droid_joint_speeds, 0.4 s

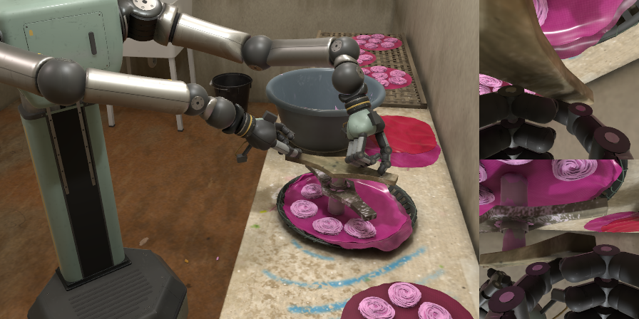R joints 88 -19 -110 62 -18 -7 14, 555 400 163, 32 77 -55, -92 38 0, 0, tips 0 0 145, 23 11 109, 0 12 109, -23 11 109. L joints 57 50 -29 57 -66 -25 -31, 747 502 165, 63 -7 -78, 17 98 5, 0, tips 0 -1 143, 23 -11 108, 0 -11 108, -23 -11 108. Torso joints 680. Camera 1435 -361 798, -72 48 -49, 56 82 -2

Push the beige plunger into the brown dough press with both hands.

[-0.02, 0.00, -0.01, -0.01, 0.01, 0.00, -0.01, 1.00, 0.000, 0.000, 0.000, 0.000, 0.000, 0.000, 0.000, 0.000, 0.000, 0.000, 0.000, 0.000, -0.01, 0.00, 0.00, 0.00, 0.02, 0.01, -0.01, 0.91, 0.000, 0.000, 0.000, 0.000, 0.000, 0.000, 0.000, 0.000, 0.000, 0.000, 0.000, 0.000, 0.000]
